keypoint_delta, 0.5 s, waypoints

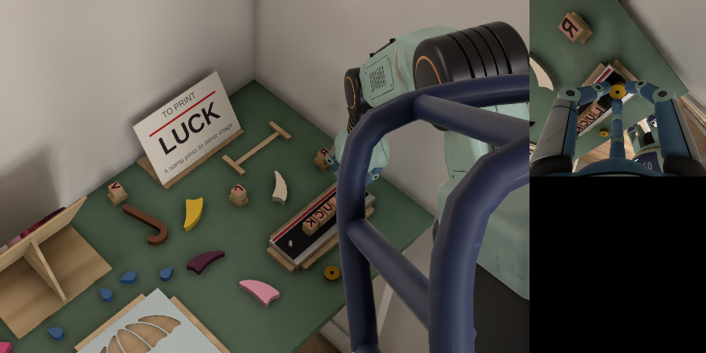R 170 1101 796, -1 100 1, 84 1 -54, 24, tips 0 -20 146, 18 10 146, -18 9 146. Camera 1152, 1 80 59, 100 -1 0

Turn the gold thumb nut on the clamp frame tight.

R500498501494501449505500547t500498500i502500500m498502500
